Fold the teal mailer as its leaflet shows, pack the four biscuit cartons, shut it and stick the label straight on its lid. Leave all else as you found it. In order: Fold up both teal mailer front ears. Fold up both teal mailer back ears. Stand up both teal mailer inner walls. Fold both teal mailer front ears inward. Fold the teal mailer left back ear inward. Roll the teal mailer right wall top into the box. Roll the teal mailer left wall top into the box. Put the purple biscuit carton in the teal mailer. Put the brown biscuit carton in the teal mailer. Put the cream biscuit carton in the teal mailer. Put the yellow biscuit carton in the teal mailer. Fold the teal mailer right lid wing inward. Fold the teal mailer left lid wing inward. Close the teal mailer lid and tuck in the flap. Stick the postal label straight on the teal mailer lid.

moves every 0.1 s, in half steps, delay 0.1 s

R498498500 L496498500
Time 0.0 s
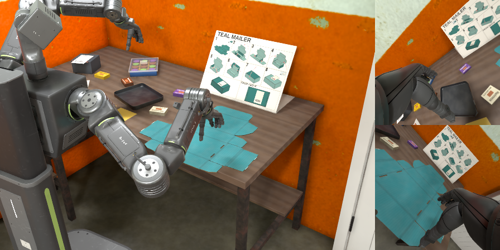C531 R511688546500600500548500588081t513490603i518589604m503590605r489590602l476588586e469672464 L440646656500600500452500412081t513510603i518411604m503410605r489410602l476412586e352600628

B500497499
B501491498
B503481496
B504470494
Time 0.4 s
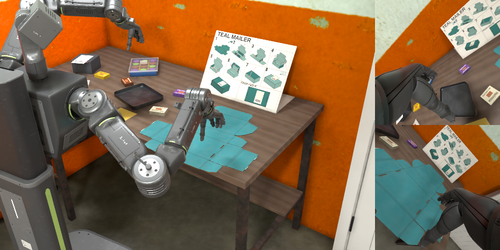C531 R514688544500600500548500587081t513490603i518589604m503590605r489590602l476588586e472672462 L442646655500600500452500413081t513510603i518411604m503410605r489410602l476412586e356600627

L506500496 B505461492
B506453490
R500500496 B507447488
B507442487
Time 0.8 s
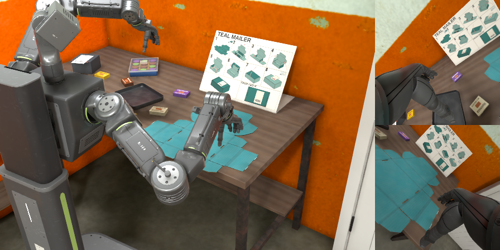C531 R532688533500600500551500586081t513490603i518589604m503590605r489590602l476588586e487672453 L464646646500600500449500414081t513510603i518411604m503410605r489410602l476412586e376600620

B507439487
B508436487
B508436486
B508437486
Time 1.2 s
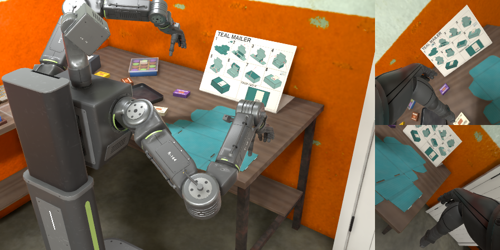C531 R556688517500600500554500584081t513490603i518589604m503590605r489590602l476588586e508672438 L493646632500600500446500416081t513510603i518411604m503410605r489410602l476412586e403600610

B507440487
B507445488
B506451490
B505458491
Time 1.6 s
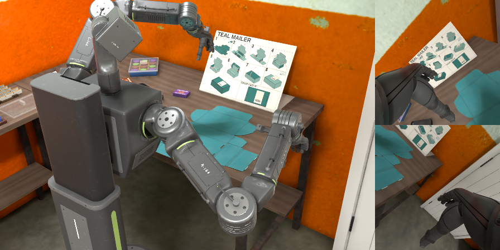C531 R577688501500600500557500582081t513490603i518589604m503590605r489590602l476588586e526672425 L518646619499600500443500418081t513510603i518411604m503410605r489410602l476412586e427600600

B504466493
B503476494
B502486497
hold
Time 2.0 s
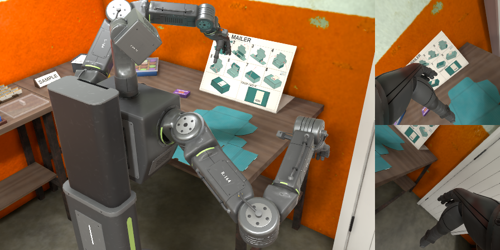C531 R587689494499600500558500581081t513490603i518589604m503590605r489590602l476588586e535672418 L530646612499600500442500419081t513510603i518411604m503410605r489410602l476412586e438600595

hold
hold
hold
hold
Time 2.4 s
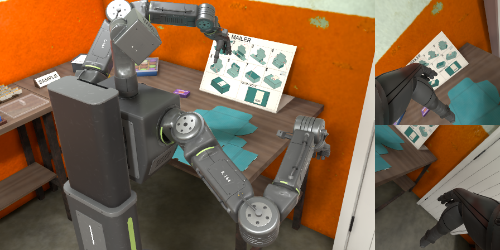C531 R586688494500600500558500581081t513490603i518589604m503590605r489590602l476588586e535672418 L529646613500600500442500419081t513510603i518411604m503410605r489410602l476412586e439600595

hold
hold
hold
R496496500 L496496500
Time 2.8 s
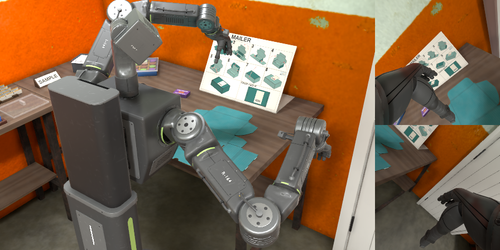C531 R587688494500600500558500581081t513490603i518589604m503590605r489590602l476588586e535672418 L529646613500600500442500419081t513510603i518411604m503410605r489410602l476412586e439600595

R498490500e502490500 L498490500e502492500
R498478500e500478500 L498478498e502480500
R498462500e500462500 L498462500e502464500
R498448500e502450500 L496448500e502452500
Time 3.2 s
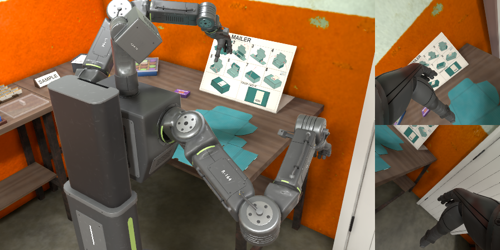C531 R587686494500600500558500581081t513490603i518589604m503590605r489590602l476588586e535669418 L530643613500600500442500419081t513510603i518411604m503410605r489410602l476412586e439597595

R496434500e504444502 L496436500e502444498
R498430500e506442502 L496430500e502442498
R498434498e504442502 L496434498e502442498
R498438498e502442500 L496440498e502444498
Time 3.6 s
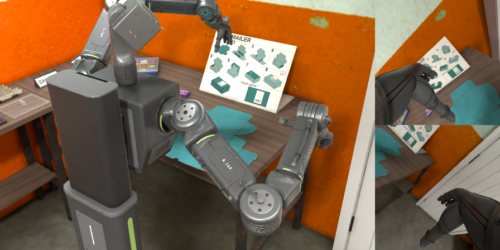C531 R587675494500600500558500581081t513490603i518589604m503590605r489590602l476588586e535660418 L529633613500600500442500419081t513510603i518411604m503410605r489410602l476412586e439588595

R498442500e502444500 L498444498e502446498
R496444500e500446500 L498446500e502448500
R496444500e500446500 L498446500e502448500
R496444500e500446500 L496444500e502446500
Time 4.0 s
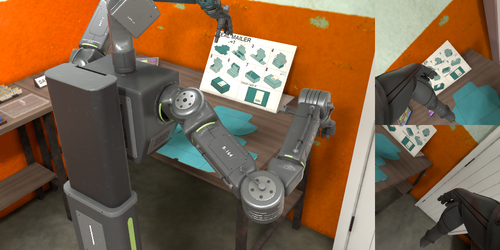C531 R587666494500600500558500581081t513490603i518589604m503590605r489590602l476588586e535651418 L530624613500600500442500419081t513510603i518411604m503410605r489410602l476412586e439579595

R498444500e502444500 L496444500e502446500
R498444500e502444500 L496444500e502446500
R498446500e500446500 L496446500e502446500
R496444500e500444500 L496444500e502446500
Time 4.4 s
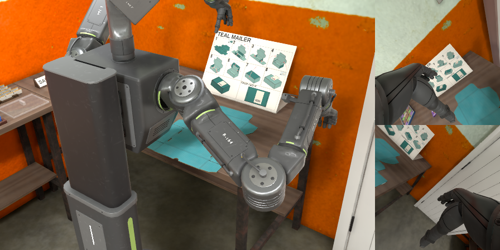C531 R587657494500600500558500581081t513490603i518589604m503590605r489590602l476588586e535642418 L529615613500600500442500419081t513510603i518411604m503410605r489410602l476412586e439570595

R496444500e500444500 L496444500e502446500
R496444500e500444500 L496444500e502446500
R498448500e500446500 L496450500e502446500
R498458500e496448498 L496458500e504450502
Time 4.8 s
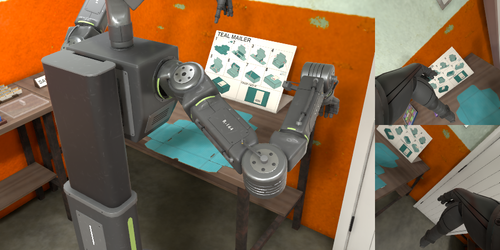C531 R587648494500600500558500581081t513490603i518589604m503590605r489590602l476588586e535633418 L529606613500600500442500419081t513510603i518411604m503410605r489410602l476412586e439561595

R498470498e496462498 L496472500e504464502
hold
R496494500
hold
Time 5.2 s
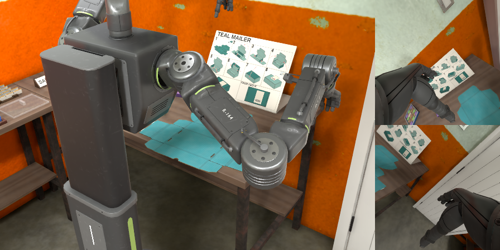C531 R587645494500600500558500581081t513490603i518589604m503590605r489590602l476588586e535628418 L529603613500600500442500419081t513510603i518411604m503410605r489410602l476412586e439556595

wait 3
L498500496500502500500
L499510492496506502500
L501526484492512503500
L502544476487520507500e508532525
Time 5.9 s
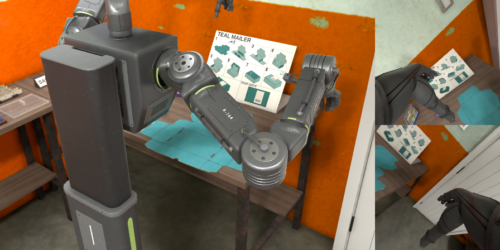C531 R587645494500600500558500581081t513490603i518589604m503590605r489590602l476588586e535628418 L530603612499600499440499420081t513510603i518411604m503410605r489410602l476412586e439557596

L504562466481528509500e510548535
L503576454475536510500e511564545
L502588444471544510500e510578551
L497596436467550508500e508592555
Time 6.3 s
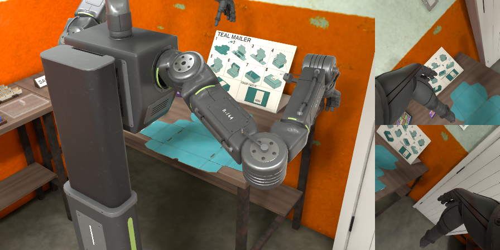C531 R587645494500600500558500581081t513490603i518589604m503590605r489590602l476588586e535628418 L531614606493599489429487431081t513510603i518411604m503410605r489410602l476412586e441566602

L493598429464556503500e504612558
L487598423458560499500e500626556
L481594422456564493500e490642553
L475590422455564485500e481654547
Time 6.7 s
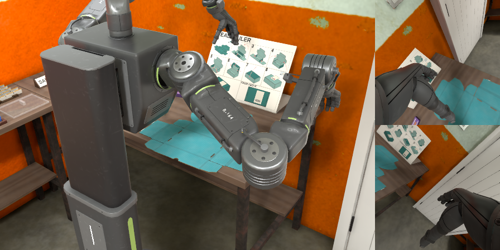C531 R587645494500600500558500581081t513490603i518589604m503590605r489590602l476588586e535628418 L530630594484595473412474461081t513510603i518411604m503410605r489410602l476412586e440585612

L467584427454562477500e471666538
L460578437454558469500e460672525
L454574449457552463500e447678510
L449570462461546455500e434678495
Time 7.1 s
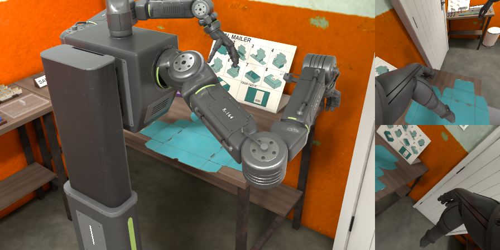C531 R587645494500600500558500581081t513490603i518589604m503590605r489590602l476588586e535628418 L525643582483588456402481500081t513510603i518411604m503410605r489410602l476412586e435612617

L442568476465538449500e421676478
L433568489470528446500e406668463
L426572501476518444500e393656448
L417576510484508445500e384640436
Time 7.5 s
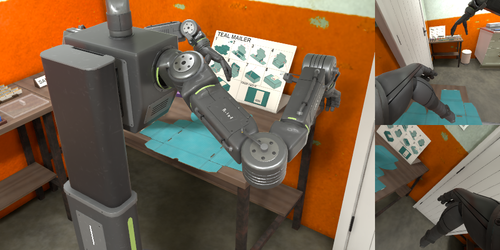C531 R587645494500600500558500581081t513490603i518589604m503590605r489590602l476588586e535628418 L516654577496581441403511522081t513510603i518411604m503410605r489410602l476412586e420639612

L411580518494502447500e379622425
L402582521501496452500e374602417
L396582523509492457500e372580411
L390582520515488463500e372558409
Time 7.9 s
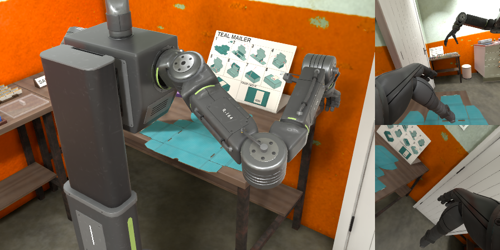C531 R587645494500600500558500581081t513490603i518589604m503590605r489590602l476588586e535628418 L503667580519576438411540522081t513510603i518411604m503410605r489410602l476412586e400658600

L388580518520488469500e376538409
L387576514526488476500e382520413
L387568512529490480500e392506418
L391560508531492484500e399492425
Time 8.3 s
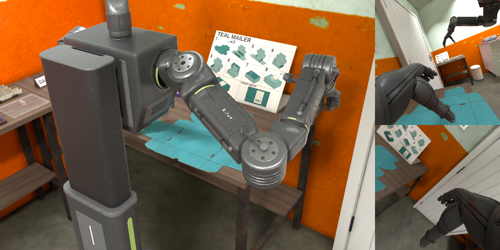C531 R587645494500600500558500581081t513490603i518589604m503590605r489590602l476588586e535628418 L486680584538578449418553521081t513510603i518411604m503410605r489410602l476412586e380662585

L397552505531494488500e410484433
L406544501530496494500e422476442
L416538498530500496500
L428530497526502498500
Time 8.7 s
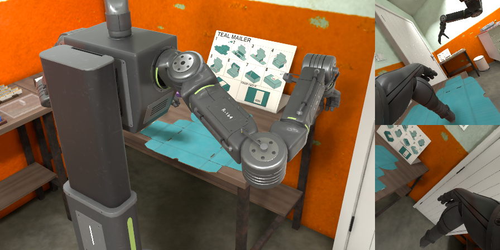C531 R587645494500600500558500581081t513490603i518589604m503590605r489590602l476588586e535628418 L469689585545582465421555527081t513510603i518411604m503410605r489410602l476412586e366659575

L438524496522502500500
L450516496518502499500
L462510497514502501500
L474508498510502501500
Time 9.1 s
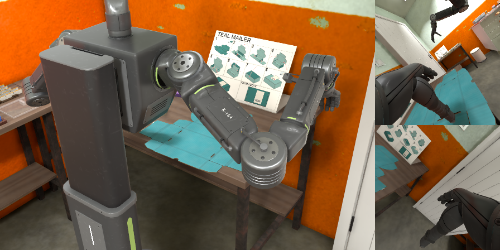C531 R587645494500600500558500581081t513490603i518589604m503590605r489590602l476588586e535628418 L459692585545586476422551535081t513510603i518411604m503410605r489410602l476412586e359655570

L484504499506502500500
hold
hold
hold
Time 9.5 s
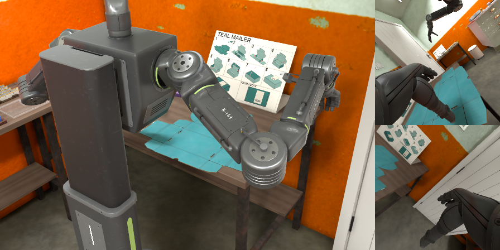C531 R587645494500600500558500581081t513490603i518589604m503590605r489590602l476588586e535628418 L457693585545587478422550537081t513510603i518411604m503410605r489410602l476412586e358654570

hold
R496504502500496500500
R489518509500488504500e502510504
R480538523502476506500e503518508
R467560536503462510500e505530514
R452582551505450510500e503538516
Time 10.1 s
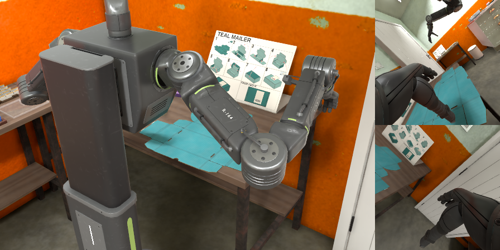C531 R585648496498600500552501586081t513490603i518589604m503590605r489590602l476588586e535630419 L457693585545587478422550537081t513510603i518411604m503410605r489410602l476412586e358654570

R435596566511438513500e504544522
R418606578517428513500e506550528
R402610587523420514500e508556535
R385610594529418512500e509560539
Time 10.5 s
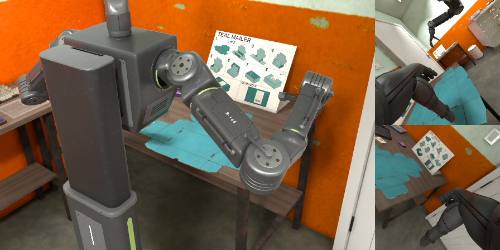C531 R574664507490599504519498598081t513490603i518589604m503590605r489590602l476588586e536638423 L457693585545587478422550537081t513510603i518411604m503410605r489410602l476412586e358654570

R371604597537418511500
R361594596541420509500
R355582592546426507500e507554547
R356570582546434505500e507548547
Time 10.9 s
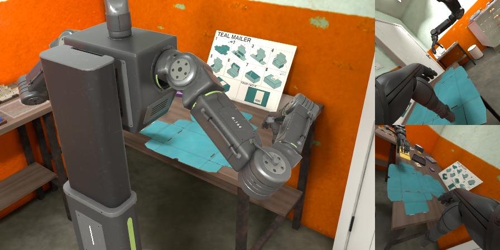C531 R553681523480597516474479594081t513490603i518589604m503590605r489590602l476588586e538647431 L457693585545587478422550537081t513510603i518411604m503410605r489410602l476412586e357654570

R363558570544442505500e507542545
R376546557540450505500e507536541
R393534545534460504500e506530534
R414524530528470504500e504522526
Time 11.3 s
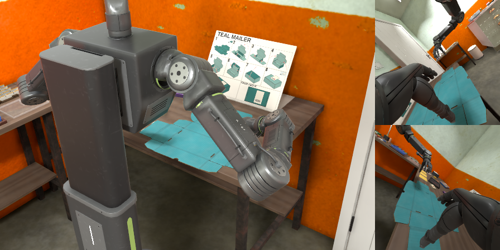C531 R532691536470591529447458574081t513490603i518589604m503590605r489590602l476588586e539653438 L457693585545587478422550537081t513510603i518411604m503410605r489410602l476412586e358654570

R438516520520480501500e503514518
R463508509512488501500e501508510
Re502504506
hold
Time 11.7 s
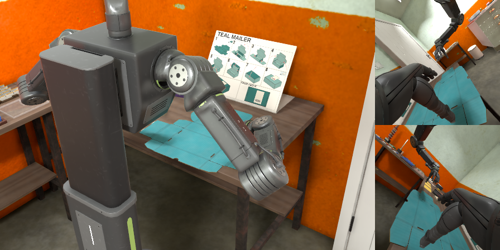C531 R522693539466587535439451562081t513490603i518589604m503590605r489590602l476588586e540655440 L457693585545587478422550537081t513510603i518411604m503410605r489410602l476412586e358654570

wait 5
R498500498
hold
hold
R498508498t500503501i500499501m500499500r500498500l500499501 L500508498t500497501i500501501m500501500r500502500l500501501
R498516498t500509502i500495501m500497500r500496500l500497502 L500516498t500491502i500505501m500503500r500504500l500503502
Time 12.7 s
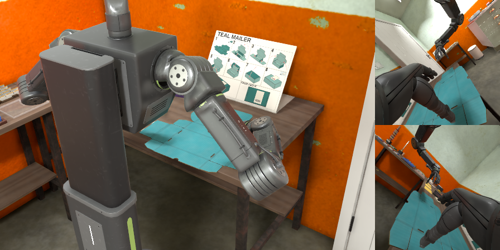C531 R521693539465587535439450562081t513490603i518589604m503590605r489590602l476588586e540655440 L457693585545587478422550537081t513510603i518411604m503410605r489410602l476412586e358654570

R496526498t500503501i500497501m500496500 L500526496502500502500t500499500i500502501m500501500
R496530500498500498500t500509502i500495501m500496500r500496500l500497502 L498530496t500490502i500505501m500505500r500504500l500503502
R496532500t500500499i500502499m500498500r500498500l500499501 L498532496t500500499i500498499m500502500r500502500l500501501
R496532500t500502500r500496500l500497501 L498532496502500502500t500496500m500501500r500504500l500503501
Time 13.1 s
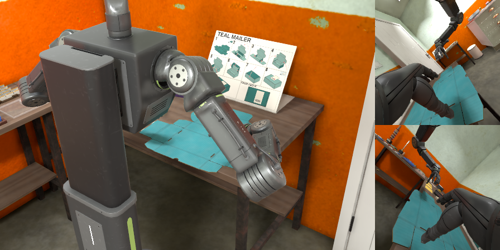C531 R521697539465587535439451562073t513498605i517581607m503585605r490585602l476584588e538657441 L457698585544587479421549538073t513503605i517419607m503414605r490415602l476416588e359656568

R496532498498500498500t500511501i500499500m500496500 L500532498t500487501i500501500m500503500
R496532500498500498500t500502500i500502499m500495500r500496500l500497501 L500532498t500498500i500498499m500505500r500504500l500503501
R496532500t500500499i500503498m500495500r500497500 L500534498502500502500m500505500r500503500
R496532500498500498500t500498499i500502498m500495500r500495500l500499500 L498534496t500502499i500498498m500505500r500505500l500501500
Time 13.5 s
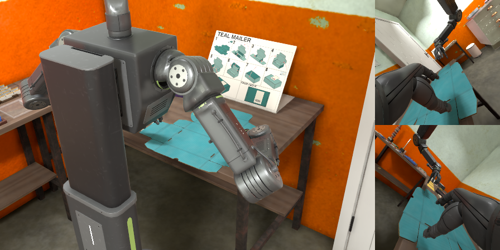C531 R520703539466588534439452563064t513503606i517578607m503581605r490581602l477578591e537659442 L457703585544588479421548538064t513496605i517422607m503418605r490419602l477422591e360658567

R496532498498500498500i500499498m500499500r500498500l500502499 L498532496502500504500t500501500i500501499m500501500r500502500l500498499
R496532498498500498500t500507500i500502499m500498500r500498500l499502499 L498532496t500491500i500499499m500502500r500501500
R496534498498500498500t500501500i500503499m500498500r500498500l499500500 L498532498t500499500i500497499m500502500r500502500l499500500
R496534500498500498500t500503500i500497500m500495500r500496500l499499500 L498534498500500502500t500498499i500501499m500505500r500505500l499501500
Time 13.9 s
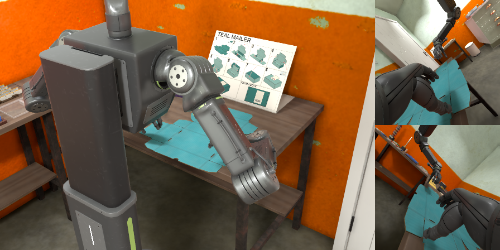C531 R520708539467588533438453563062t513504605i517580606m503578605r490577602l477576591e535661443 L457709584542588480420547538061t513495605i517420606m503421605r490422602l478424591e362660566

R496532500498500498500i500497500m500495500r500496500 L500532498502500502500t500500499i500507499m500505500
R496530500i500496500 L500532496i500504500m500504500
R496530500i500497500 L502528496t500499500m500501500
R494526502i500497500 L502526496i500502500m500501500
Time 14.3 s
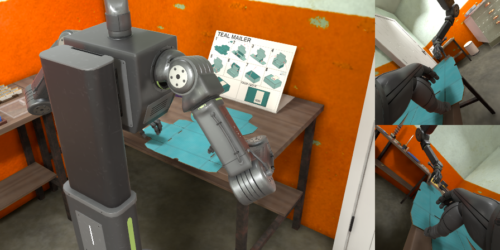C531 R519714539468589533438454563057t513505605i517576606m504573605r490573602l477572593e533663444 L457714584541589480420546539056t513494604i517425605m504427605r490427602l477428592e364662565

R487518507t500499500i501500500 L509518493
R481508511t500507500i500498500m500498500 L517508487
R475506514t501516499i500493500m500495500 L521504483t500501500
R475506518t502522497i500489500m500494499 L525504482
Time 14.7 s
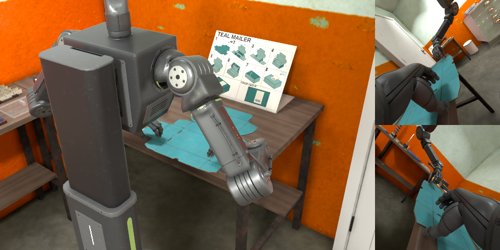C531 R517716540468589532437455564051t512509605i518574606m504572605r490573602l477572593e532665446 L458716583541589481420545539054t512493604i517427605m504427605r490427602l477428592e365664565

Rt500494500i500500499m500502500l499504499 L519504487
R485502511500500500500t501494500i500504500 L513504491498500500500t501497501
R489498509496500498500t502496500l500503499 L508502495500500504500t502495501
R491494507492500495500i500502500l501500500 L508496495501500508500t502493501
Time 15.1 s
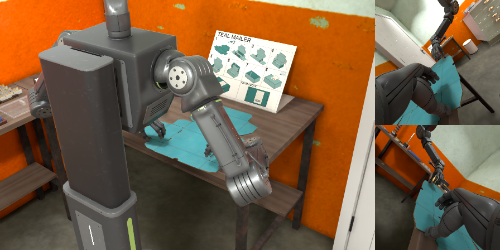C531 R515716542469590532437456564055t511504604i518571605m503572605r490573602l476575592e533665446 L460716581540590482419544539060t511499604i517427605m504427605r490427602l477428592e366664565

R493486508492500493500t503501500l500499500 L511488493503500510500t503492501
R493478508491500491500t503503500 L513478493505500510500t503491501
R489468507491500491500 L513466491505500510500t503490500
R483460509491500491500t503507501l499503499 L515460487505500510500t502488500
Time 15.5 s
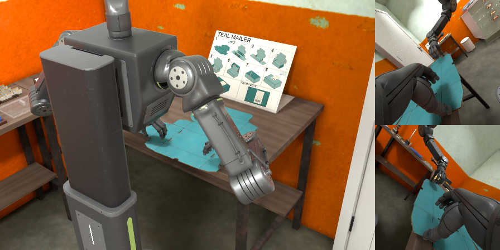C531 R515714543474593526435463566060t512500604i518572605m503572605r490573602l477572592e535664447 L462714581534593484416537540060t512500604i517427605m504427605r490427602l477427592e365662568

R479456513494502494500t503508501 L519456485t502487500
R475456514t503510500 L521456481t502486500
R473458516t503512500 L526458478t503485500
R471460518504500504500t503514500l500503499 L528460476498500496500
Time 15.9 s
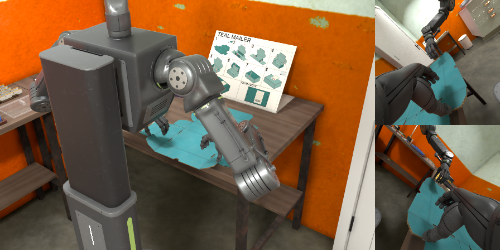C531 R512707545478595523434468568061t512499604i518572605m503572605r490573602l477573592e538663448 L464707579529595486415532541059t512498604i517427605m504427605r490427602l477427592e365661571

R471460518506500506500t503514500 L528460478497500492500t503485500
R477462514509500511500t503513500l500502499 L521464483493500489500t503486500
R507476492513500513500 L492476503491500483500
R540494469517500517500t499499500 L458494527489500479500t499503500
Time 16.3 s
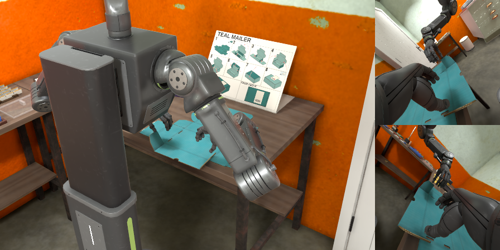C531 R508701547475593526435464567047t515512604i518572605m503572605r490573602l477574592e538663449 L468701576532593484416536540045t515485604i517427605m504427605r490427602l477427592e366662571

R564528450521500520500t498494500 L433526543488500473500t498509500
R568556447523500522500t498493500l499503499 L426556547486498471500t498509500
R549568461519500517500 L447568534490498475500t499506500
R525564480 L471564518
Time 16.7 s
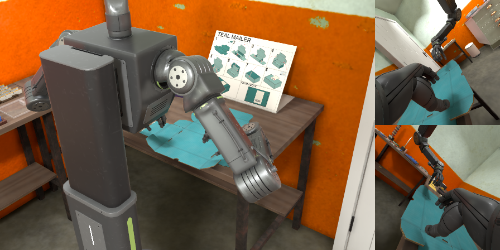C531 R517705541465587536439450562052t513508604i518572605m503572605r490573602l477573592e534662443 L459705582545586478422550537052t513492604i517427605m504427605r490427602l477426592e362661565

R507544492506500504500 L492544505
hold
hold
hold
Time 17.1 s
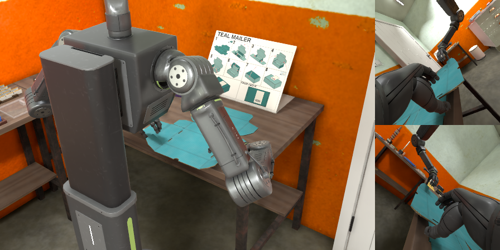C531 R519712539462584539441445560053t513507604i518572605m503572605r490573602l477573592e532664444 L457712584549584477424555536054t513493604i517427605m504427605r490427602l477426592e364663563

hold
R487500507 L513500489
R475498516 L527498480
R462484525500502500500 L540484471
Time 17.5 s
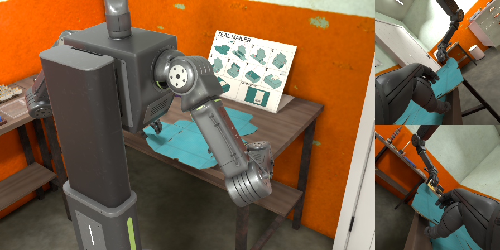C531 R517712540462584539441446560053t513507604i518572605m503572605r490573602l477573592e531665444 L459712582549584477424554536054t513493604i517427605m504427605r490427602l477426592e365664563

R456468529 L544468467
R449460535 L549462461
R443464538 L555464458
R439480542t500500501 L559480454
